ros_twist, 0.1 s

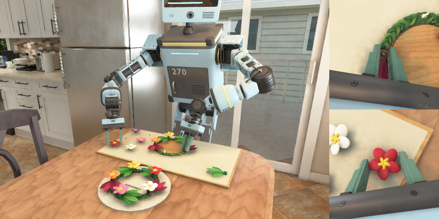R 584 -202 764, 40 32 -86, 62 -79 -1, 52. L 501 150 772, 46 -14 -88, -31 -95 -1, 15. Base. Camera 1418 502 1264, -85 -43 -29, -45 90 -1

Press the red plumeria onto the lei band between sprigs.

right_twist: {linear: {x: 0.001, y: 0.000, z: 0.080}, angular: {x: 0.00, y: 0.00, z: 0.00}}
right_gripper: {position: 0.042}
left_twist: {linear: {x: -0.003, y: 0.001, z: 0.007}, angular: {x: -0.01, y: -0.03, z: 0.00}}
left_gripper: {position: 0.030}
cmd_vel: {linear: {x: 0.000, y: 0.000}, angular: {z: 0.00}}
